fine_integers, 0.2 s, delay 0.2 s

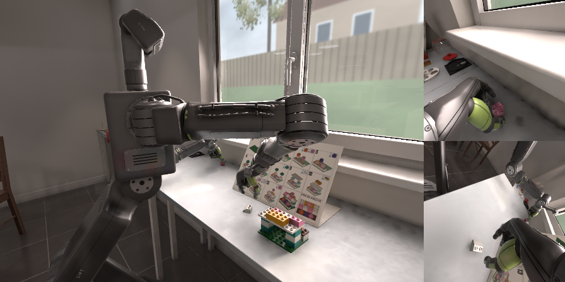R 393 -53 839, 23 9 -97, -40 92 -1, 27, tips 15 17 124, 15 76 125, 7 43 74, -10 40 66, -22 39 60. L 522 495 802, 50 -7 -87, -13 -99 0, 30, tips 15 -16 124, 15 -78 126, 6 -44 74, -10 -40 66, -21 -39 60. Base. Camera -19 -738 1234, 35 91 -22, 93 -37 -3
39344,-5342,83925,-5878,28368,585,2749,1465,1733,12443,1482,7614,12548,667,4350,7390,-1014,4012,6605,-2171,3862,5966,52171,49472,80223,29963,-2009,8038,3018,1528,-1563,12427,1496,-7804,12554,632,-4358,7403,-1018,-4038,6568,-2118,-3897,5956,0,0,0

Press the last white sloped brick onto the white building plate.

39285,-5192,82827,-10257,28838,309,2750,1471,1672,12445,1488,7633,12546,668,4379,7327,-1021,4018,6577,-2144,3858,5972,52198,49525,80156,29963,-2005,8032,3046,1536,-1557,12427,1493,-7833,12554,633,-4395,7326,-1022,-4033,6508,-2080,-3903,5959,16,-5,2
